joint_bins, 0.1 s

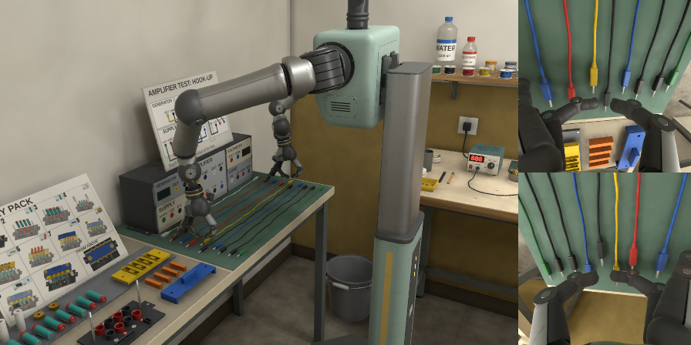R joints 77 46 -120 87 -58 0 134, 431 -332 36, -19 0 -98, 98 -5 -19, 14, tips 0 -17 129, 23 102 130, 0 15 130, -23 103 129. L joints 77 36 -120 82 -60 1 134, 463 278 36, -18 3 -98, -98 4 18, 14, tips 0 17 129, 23 -101 130, 0 -15 131, -23 -102 130. Torso joints 929. Base. Camera -407 1434 815, 46 -81 -36, -88 -48 -3

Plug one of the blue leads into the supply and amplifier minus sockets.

128 122 128 127 127 112 135 29 128 128 128 128 128 128 128 128 128 128 128 128 129 121 127 127 128 112 135 28 128 128 128 128 128 128 128 128 128 128 127 128 128 128 128 128
